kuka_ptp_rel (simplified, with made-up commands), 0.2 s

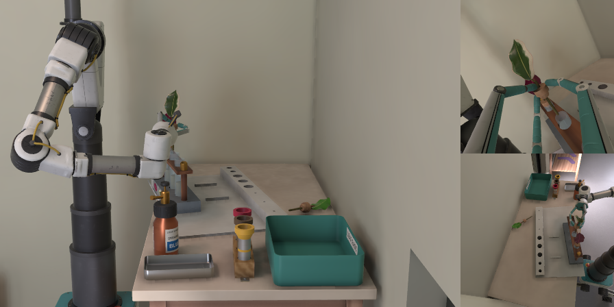R joints -25 42 -4 116 -51 67 -125, 296 -74 265, 7 100 0, 45 -3 -89, 24, tips 0 -6 199, 22 13 200, -20 11 199. Torso joints 475. Base. Camera 442 -2296 705, 2 97 -24, 100 -2 0

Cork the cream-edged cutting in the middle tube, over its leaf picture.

PTP_REL {A1 0.23, A2 0.31, A3 -0.33, A4 -0.15, A5 -0.97, A6 -0.38, A7 0.04}
GRIP(8.9)
